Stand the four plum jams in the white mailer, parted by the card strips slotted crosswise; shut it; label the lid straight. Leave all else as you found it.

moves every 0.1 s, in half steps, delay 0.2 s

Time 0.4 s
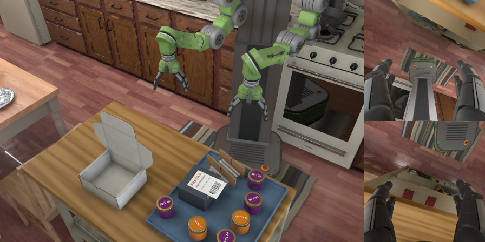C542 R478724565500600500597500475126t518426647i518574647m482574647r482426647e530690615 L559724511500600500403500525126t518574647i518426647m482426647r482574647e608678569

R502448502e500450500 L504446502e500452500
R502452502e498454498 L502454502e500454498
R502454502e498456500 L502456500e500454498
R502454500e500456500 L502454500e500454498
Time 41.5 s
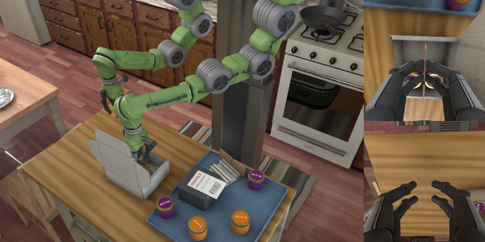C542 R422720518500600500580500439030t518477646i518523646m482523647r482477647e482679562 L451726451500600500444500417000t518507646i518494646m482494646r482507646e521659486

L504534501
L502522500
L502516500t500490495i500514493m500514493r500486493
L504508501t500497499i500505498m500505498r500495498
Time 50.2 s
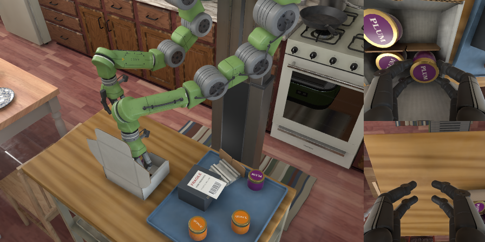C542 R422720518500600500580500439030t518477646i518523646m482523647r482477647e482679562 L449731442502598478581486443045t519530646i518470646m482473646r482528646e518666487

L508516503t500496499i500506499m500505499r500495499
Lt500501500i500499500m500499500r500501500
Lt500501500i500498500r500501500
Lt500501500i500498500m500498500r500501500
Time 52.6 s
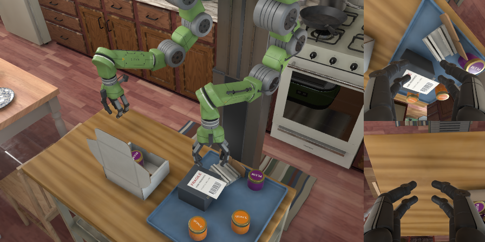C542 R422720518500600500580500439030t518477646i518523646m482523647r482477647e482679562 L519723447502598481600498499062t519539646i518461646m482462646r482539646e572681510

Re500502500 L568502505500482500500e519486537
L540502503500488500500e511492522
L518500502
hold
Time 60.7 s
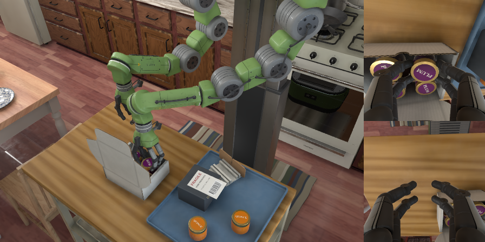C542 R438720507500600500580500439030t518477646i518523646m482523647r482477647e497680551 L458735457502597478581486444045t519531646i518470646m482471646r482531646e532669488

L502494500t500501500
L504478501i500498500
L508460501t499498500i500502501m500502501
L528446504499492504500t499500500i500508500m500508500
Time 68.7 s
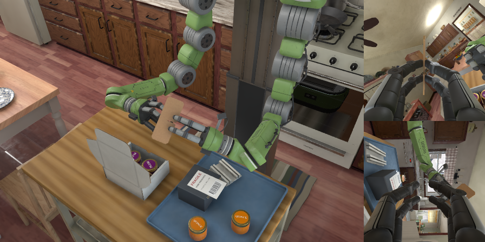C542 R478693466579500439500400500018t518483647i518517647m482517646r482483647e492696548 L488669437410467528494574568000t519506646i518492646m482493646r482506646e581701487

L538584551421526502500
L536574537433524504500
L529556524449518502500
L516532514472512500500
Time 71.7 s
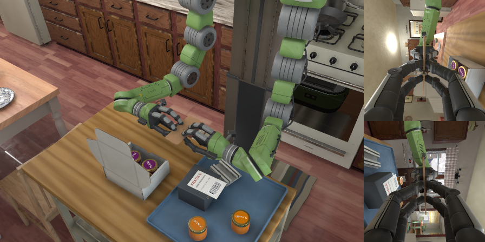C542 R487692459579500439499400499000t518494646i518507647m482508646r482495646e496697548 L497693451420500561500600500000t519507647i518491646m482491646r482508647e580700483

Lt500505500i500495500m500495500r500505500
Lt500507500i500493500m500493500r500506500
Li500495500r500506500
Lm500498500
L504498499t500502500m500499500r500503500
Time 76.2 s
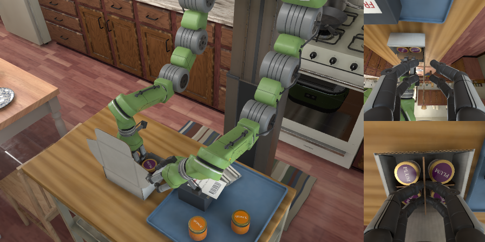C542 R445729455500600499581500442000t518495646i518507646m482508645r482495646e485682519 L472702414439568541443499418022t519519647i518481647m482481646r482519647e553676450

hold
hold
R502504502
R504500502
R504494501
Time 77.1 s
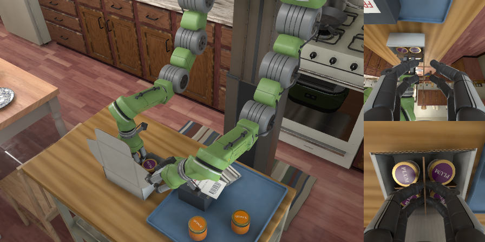C542 R446730454500600500581500442000t518495646i518507646m482508645r482495646e485683520 L472702414439568541443499418022t519519647i518481647m482481646r482519647e553676450

R502512502
hold
L500500500
hold
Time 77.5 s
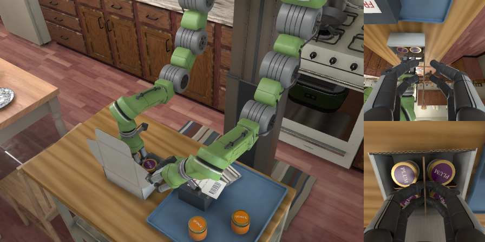C542 R446731454500600499581500442000t518495646i518507646m482508645r482495646e485683520 L472702414439568541443499418022t519519647i518481647m482481646r482519647e553676450

hold
hold
R503510504
hold
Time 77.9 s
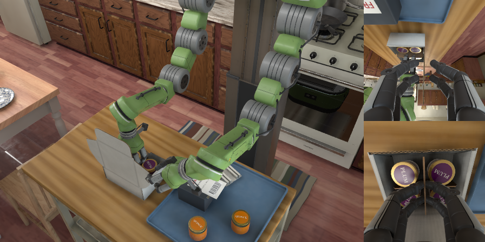C542 R446731454500600499581500442000t518495646i518507646m482508645r482495646e485683520 L472702414439568541443499418022t519519647i518481647m482481646r482519647e553676450

R505510505
hold
hold
hold
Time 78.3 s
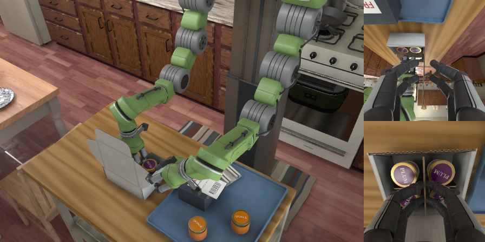C542 R446731454500600499581500442000t518495646i518507646m482508645r482495646e485683520 L472702414439568541443499418022t519519647i518481647m482481646r482519647e553676450

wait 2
R503508504
hold
R503502504
R503490504
R501480504
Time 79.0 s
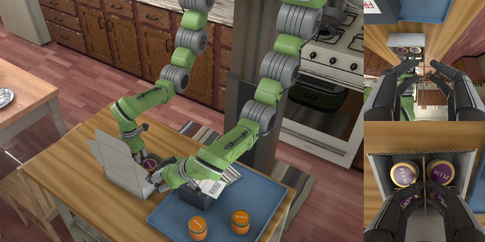C542 R446731454500600499581500442000t518495646i518507646m482508645r482495646e486683520 L472702414439568541443499418022t519519647i518481647m482481646r482519647e553676450

R500472502
R501476504
R501484504
hold
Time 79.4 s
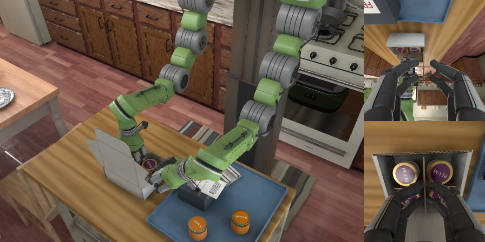C542 R446728455500600499581500442000t518495646i518507646m482508645r482495646e486682520 L472702414439568541443499418022t519519647i518481647m482481646r482519647e553676450

hold
R502498500
hold
hold
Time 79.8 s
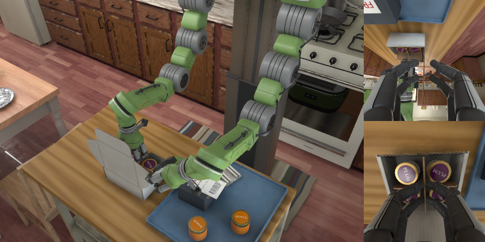C542 R446726455500600499581500442000t518495646i518507646m482508645r482495646e485682520 L472702414439568541443499418022t519519647i518481647m482481646r482519647e553676450

R499516504
R499532504t500524485i500463475m500466477r500534477
R499532504t500525484i500462474m500465476r500535476
R500522502i500462473m500465475
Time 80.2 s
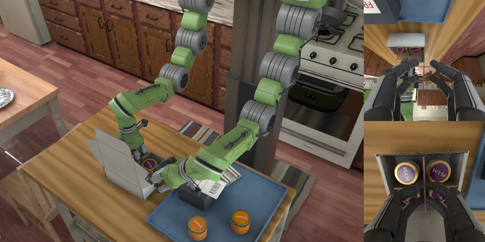C542 R446727455500600499581500442000t518495646i518507646m482508645r482495646e485682520 L472702414439568541443499418022t519519647i518481647m482481646r482519647e553676450

R502516502
R503520504
R501520504
hold
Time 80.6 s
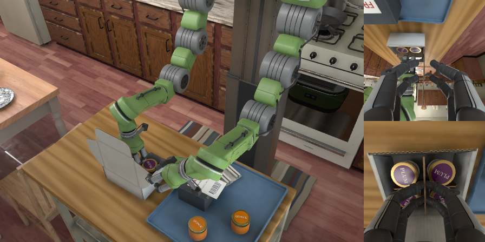C542 R446731455500600499581500442000t518495646i518507646m482507645r482495646e486683520 L472702414439568541443499418022t519519647i518481647m482481646r482519647e553676450

hold
hold
R501502504t500519489i500470482m500472483r500528483
R501498504t500507497i500489496m500490496r500510496
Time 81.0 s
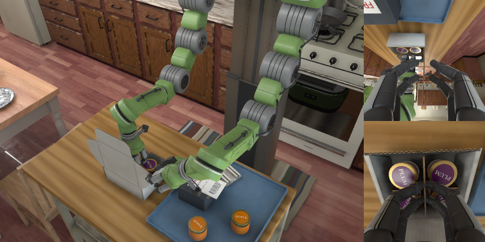C542 R446733455500600499581499442000t518495646i518507646m482507645r482495646e486684520 L472702414439568541443499418022t519519647i518481647m482481646r482519647e553676450

R501492504t500499500i500501500m500501500r500499500
R502486502t500499500
R502474502t500499499i500501499m500501499r500499499
R502466502502500502500t500499499i500502499m500501499r500499499
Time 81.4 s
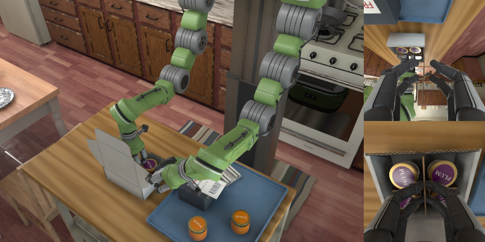C542 R446733455500600499581499442000t518493646i518508647m482509646r482494647e486684520 L472702414439568541443499418022t519519647i518481647m482481646r482519647e553676450

R499472506507500511500t500495500i500506500m500505500r500493500
R497486508514498520500t500493500i500507500m500507501r500491500
R495494507519498525500i500504500r500494500
R493498507519500523500t500497500m500502501r500497500
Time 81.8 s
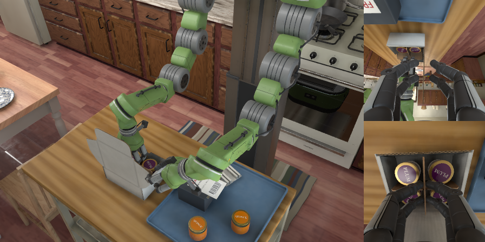C542 R446728455497600501581503442004t518491646i518511646m482511645r482491646e486682519 L472702414439568541443499418022t519519647i518481647m482481646r482519647e553676450

R495516505512500516500
R500532502m500499500
R501532504m500499500
R501528506
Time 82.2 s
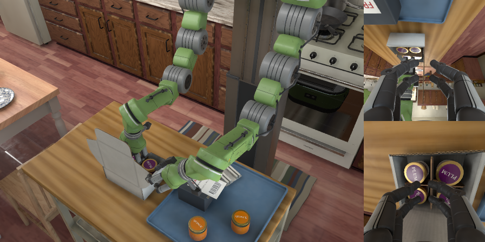C542 R444728456482598513580522444014t518485646i518515646m482516647r482485646e489682517 L472702414439568541443499418022t519519647i518481647m482481646r482519647e553676450

R499526506t500500501i500503503m500502502
R497524506i500504503m500504503
R499518504i500505503
Ri500507503m500505503
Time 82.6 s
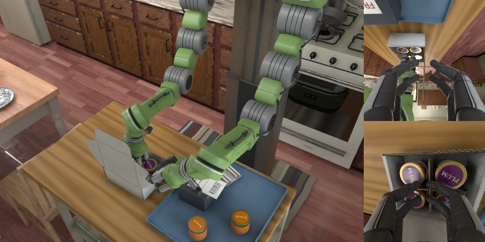C542 R444732456481597513580523444011t518485646i518512645m482512645r482485646e489683517 L472702414439568541443499418022t519519647i518481647m482481646r482519647e553676450

Ri500509504m500507503
Ri500510504m500508503
R501506506500500498500t500498500i500513504m500512503r500498501
R499476508499494494500t500496500i500517504m500515503r500496501
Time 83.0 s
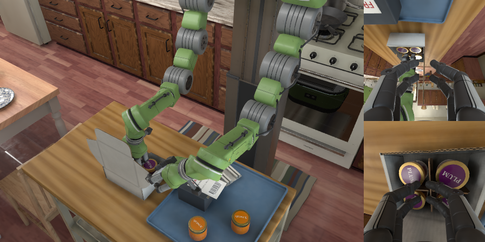C542 R444733456481597512580523444009t518485647i518510645m482511645r482485646e489683517 L472702414439568541443499418022t519519647i518481647m482481646r482519647e553676450

R498442512497486492500i500517503m500515503r500496500
R494416515494472485500i500507500m500506500
R491412521493460479500i500497499m500497499
R487414527491454477500i500493498m500494498
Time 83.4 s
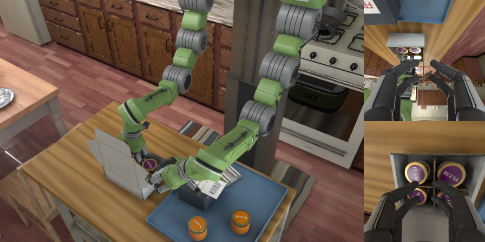C542 R443726457485598510584518450028t518481647i518526649m482524648r482482647e488682518 L472702414439568541443500418022t519519647i518481647m482481646r482519647e553676450

R485416526489452478500
R481416526487452478500e472432517 Le498498498
R477418525486454480500e470422516 Le498498498
R469422522484454480500e464422514 Le498498498
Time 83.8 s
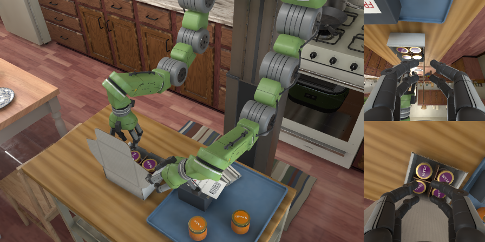C542 R441708461499600500598501479023t518481647i518520647m482520647r482481646e484675521 L472702414439568541443499418022t519519647i518481647m482481646r482519647e553676450

R461426519482454482500e459426509 Le498498498
R453430518480456483500e451428506 Le500498498
R446434515478456485500e445430503 Le499496496
R438442512475456487500e434438498
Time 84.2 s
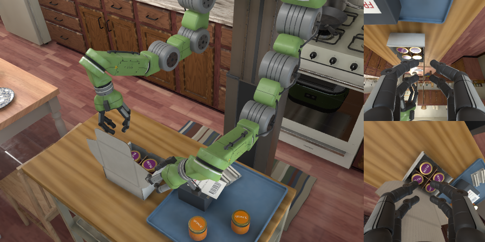C542 R434693465514598490598487513023t518481647i518519647m482519646r482481646e477659524 L472702414439568541443499418022t519519647i518481647m482481646r482519647e553677450

R433452508473456489500e430444495 Le498496498
R427474501473456491500e425456490
R428496493471458490500e419474488 Le498500498
R440528482469460492500e427498487 Le496496498
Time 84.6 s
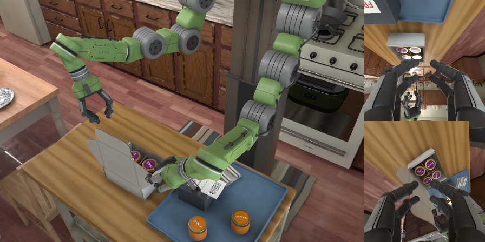C542 R421682467529594480587483546023t518481647i518519647m482519646r482481646e464646524 L472702414439568541443499418022t519519647i518481647m482481646r482519647e553676450

R454554478467460494500e439516486 Le498496500
R471568478468464498500e453528490 Le498496498
R482562480472470498500e463524489 Le498496498
R492546487480480499500
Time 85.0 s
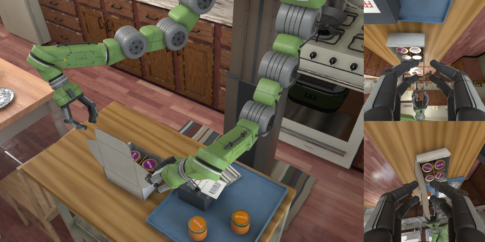C542 R409688462543585471568491573022t518481647i518519647m482519646r482481646e449642522 L471702414439568541443499418022t519519647i518481647m482481646r482519647e553677450

R499526492488490500500
hold
R506502501498500502500
hold
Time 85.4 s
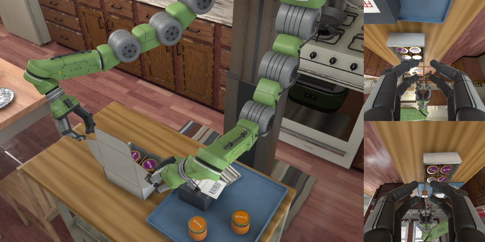C542 R406697459549581466557500582022t518481647i518519647m482519646r482481646e443645521 L471702414439568541443499418022t519519647i518481647m482481646r482519647e553677450

hold
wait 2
R508498501
hold
hold
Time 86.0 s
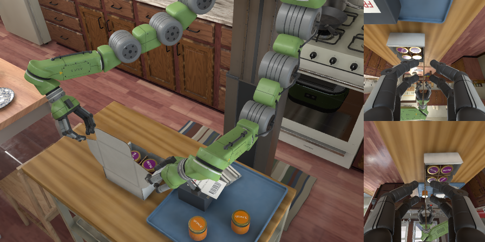C542 R406697459548581466557500582022t518481647i518519647m482519646r482481646e443646521 L472702414439568541443499418022t519519647i518481647m482481646r482519647e553677450

hold
R508500503 L497504506
R510502501502498498500 L489512511
R512506500 L480524518502500500500
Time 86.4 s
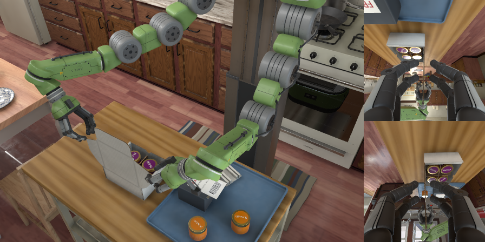C542 R407697459548581466558501582022t518481647i518519647m482519646r482481646e443646521 L472702414439568541443499418022t519519647i518481647m482481646r482519647e553677450

R514510498 L475530521
R517516496 L473534523500500500500
R517516494t500504500i500497500m500498500r500502500 L473532523t500497500i500503500m500502500r500497500
R517516494t500506500i500495500m500495500r500505500 L477526519t500495500i500505500m500505500r500495500
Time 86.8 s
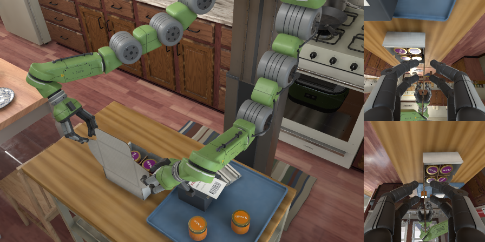C542 R408699459549581467557499582022t518481647i518519647m482519646r482481646e444647520 L467708417440568542443500418022t519519647i518481647m482481646r482519647e552677452

R515512496t500506500i500495500 L484518516t500495500
R510506499t500506500i500495500m500495500r500505500 L495510509t500495500i500505500m500505500r500495500
Rt500506500i500495500m500495500r500505500 Lt500495500i500505500m500505500r500495500
Rt500506500i500495500m500495500r500505500 L504498501t500495500i500505500m500505500r500495500
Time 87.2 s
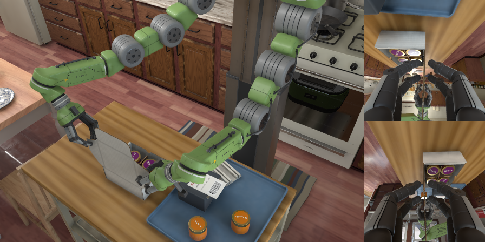C542 R410702457549581467557499582012t518487647i518515647m482515646r482485646e445650519 L462713421440568542443500418012t519514647i518485647m482485646r482515647e550677454

Rt500506500i500495500m500495500r500505500 Lt500495500i500505500m500505500r500495500
Ri500495500m500495500r500505500 Lt500495500i500505500m500505500r500495500
R506498503500502500500t500501499i500494500m500495500r500505500 L504498502500498500500t500496500i500505500m500505500r500495500
R507498505500510500500i500500499m500500499r500505500 L505498507500490500500t500497498i500504498m500504498r500496498
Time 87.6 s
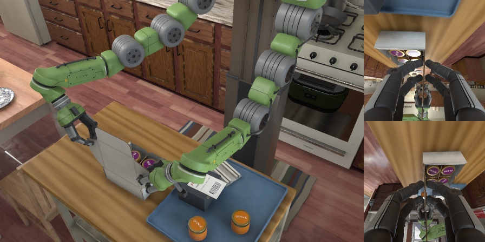C542 R410703457549581467557499582001t518493647i518510647m482510647r482490647e446650520 L462714421440568542443500418001t519508647i518491647m482490647r482509647e550678454

R511498507500520500500t500508497i500491496m500492497r500507497 L507498511500480500500t500491495i500513493m500512494r500488494
R515498512500530500500t500515494i500484492m500484492r500515492 L510498515500470500500t500485492i500521488m500520489r500481489
R516498514500536500500t500519491i500477488m500476488r500520488 L512498518500464500500t500484491i500521488m500522488r500480489
R518498514500538500500 L512496520500462502500
